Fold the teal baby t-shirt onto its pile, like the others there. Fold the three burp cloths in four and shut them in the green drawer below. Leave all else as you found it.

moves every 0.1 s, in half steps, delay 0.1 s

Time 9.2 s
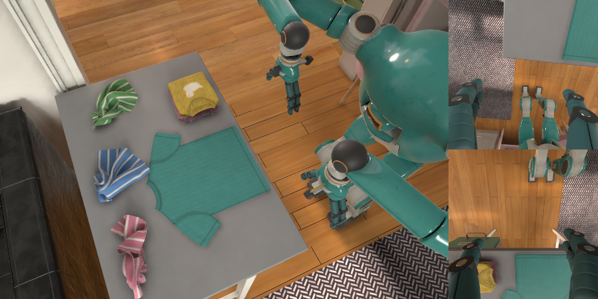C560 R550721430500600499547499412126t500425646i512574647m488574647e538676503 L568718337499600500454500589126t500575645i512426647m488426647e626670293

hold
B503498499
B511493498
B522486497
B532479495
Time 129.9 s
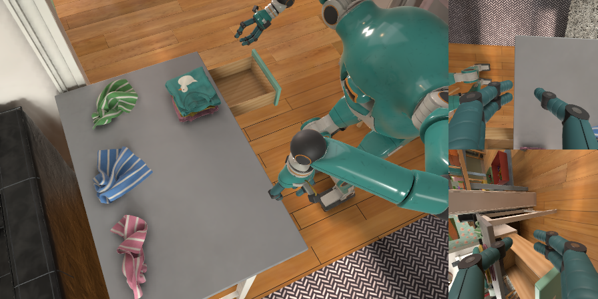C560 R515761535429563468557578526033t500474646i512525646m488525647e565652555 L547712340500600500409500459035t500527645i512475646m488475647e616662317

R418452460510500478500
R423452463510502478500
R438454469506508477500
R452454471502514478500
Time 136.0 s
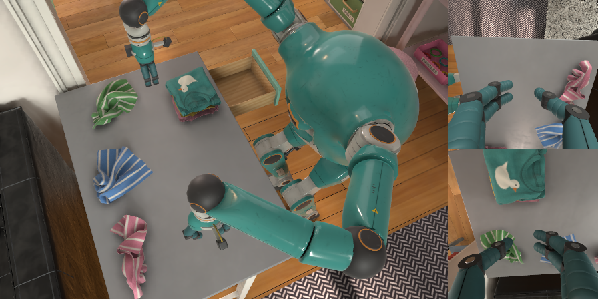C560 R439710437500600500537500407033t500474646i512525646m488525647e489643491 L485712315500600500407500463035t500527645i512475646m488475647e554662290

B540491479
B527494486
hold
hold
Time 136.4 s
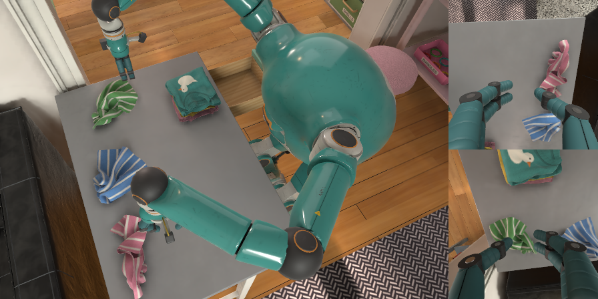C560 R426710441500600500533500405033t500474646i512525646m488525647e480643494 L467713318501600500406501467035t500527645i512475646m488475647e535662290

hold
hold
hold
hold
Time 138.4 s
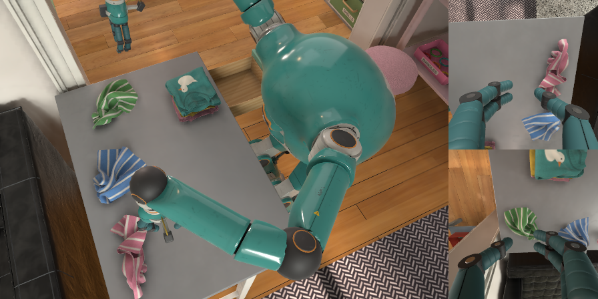C560 R422698463485598483554494416033t500474646i512525646m488525647e490648515 L468712318500600500406500467035t500527645i512475646m488475647e536662290

R493492550488476513500e520542559
R496500545488474513500e516550556
R500508539491472512500e512552549
R501516533492468508500e506552539
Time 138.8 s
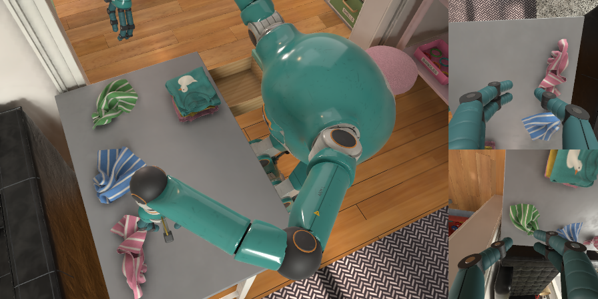C560 R421697471481594473568493427033t500474646i512525646m488525647e493658528 L468712318500600500406500467035t500527645i512475646m488475647e536662290

R504522526495466505500e500554531
R508528519497466505500e496558524
R510534509497464503500e489554518
R509536496495460503500e485552510
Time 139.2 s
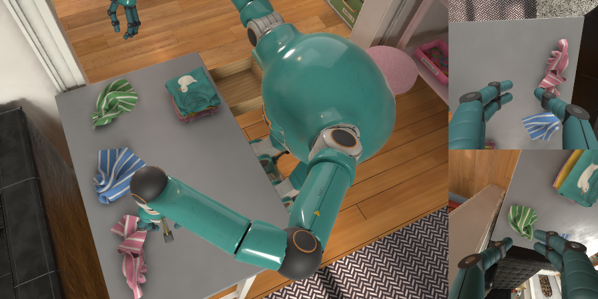C560 R422703475485592465584493447033t500474646i512525646m488525647e492670533 L468712318500600500406500467035t500527645i512475646m488475647e536662290

R509536482495454503500e475554502
R510538472497450503500e467556493
R511536459497448505500e462552486
R511532449497446505500e460546479
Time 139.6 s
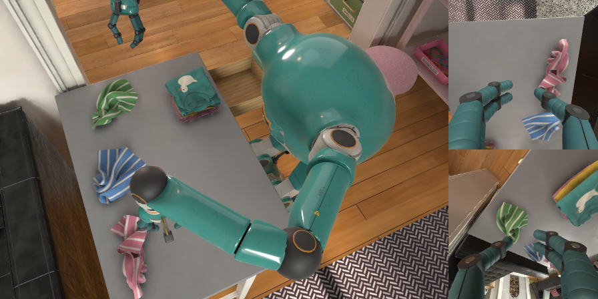C560 R425711470496591458598495481033t500474646i512525646m488525647e486682532 L468712318500600500406500467035t500527645i512475646m488475647e536662290

R511528441498444508500e458542472
R507526436497444510500e451536464
R499526432499444510500e450536456
R492526430501446511500e446526446
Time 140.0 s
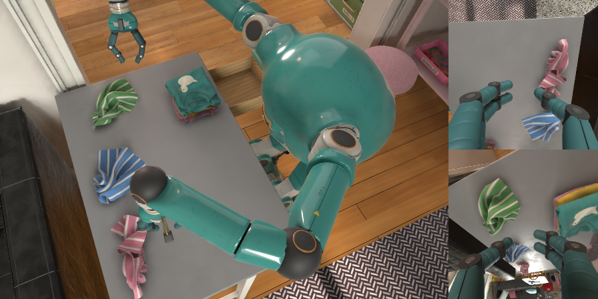C560 R426717456508590458597502523033t500474646i512525646m488525647e476690525 L468712318500600500406500467035t500527645i512475646m488475647e536662290

R488526427503448513500e444518438
R487524424505448514500e446514432
R487518424507448514500e449508427
R491514425508448517500e453498426
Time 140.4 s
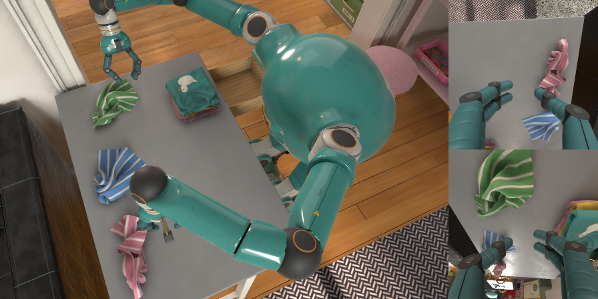C560 R424722441515593466581508559033t500474646i512525646m488525647e464693510 L468712318500600500406500467035t500527645i512475646m488475647e536662290

R493506426510450517500e461490428
R496500429512452518500e467484429
R498496435512456516500e472478433
R499494442514460516500e478476436
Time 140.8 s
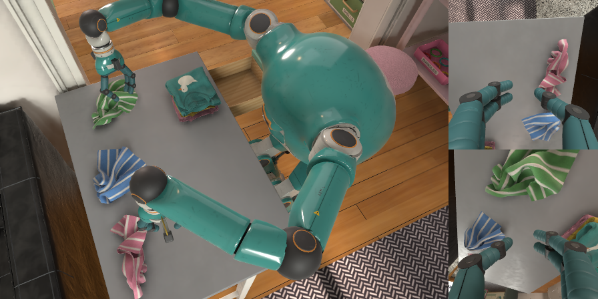C560 R423722426514597479553511584033t500474646i512525646m488525647e457690495 L468712318500600500406500467035t500527645i512475646m488475647e536662290

R500490446514462516500e481476437
R500486452513466514500e486472443
R501488459513470514500e491472454
R501488465511474513500e494476461
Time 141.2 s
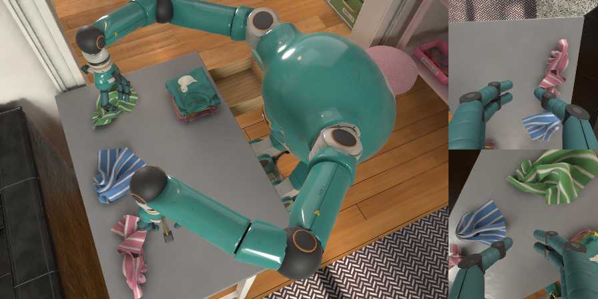C560 R423720416507599492529506595033t500474646i512525646m488525647e453684482 L468712318500600500406500467035t500527645i512475646m488475647e536662290

R499486471510478511500e497480466
R500486477508482508500e497480466
R500492484507486506500e499486479
R501496488505490503500
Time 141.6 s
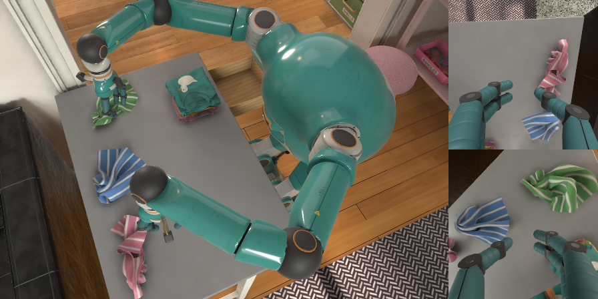C560 R422718411501600499515501599033t500474646i512525646m488525647e453680476 L468712318500600500406500467035t500527645i512475646m488475647e536662290

R500496494
hold
R500500500499500502500
hold
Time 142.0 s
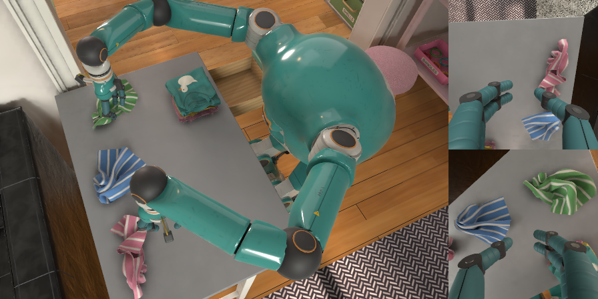C560 R422717410500600500513500599033t500474646i512525646m488525647e453680475 L468712318500600500406500467035t500527645i512475646m488475647e536662290

R500500500500500500500
R500502500t500501500m500499500 L499500504i500499500
R495504495500498500500t500505499i500497500m500496499 L494502515500498500500t500495499i500503500m500504499
R489510487500496500500t500501500i500500501m500499500e501492490 L486502531500496500500t500497500i500502500m500502500
